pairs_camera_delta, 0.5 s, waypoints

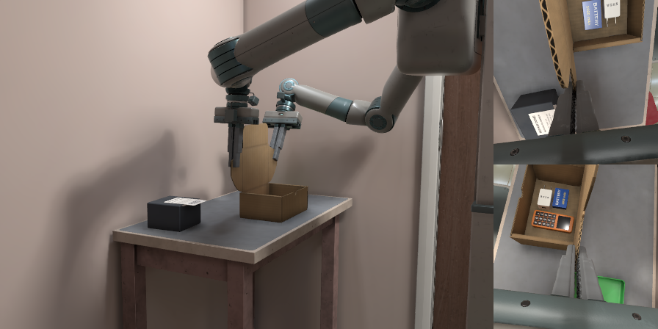R 92 -27 1906, -24 92 -32, -88 -7 46, 4. L -38 -4 1662, -5 100 4, 88 7 -47, 4. Base. Camera 392, 0 -99 -13

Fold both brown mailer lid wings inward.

R: position x=+1 y=+0 z=+0 rotation rx=-0.1 ry=+0.0 rz=+0.0 grip=-1 | L: position x=-1 y=+0 z=+0 rotation rx=-0.1 ry=+0.0 rz=+0.0 grip=-1 | base forward=+0 left=+0 turn_left=+0.0
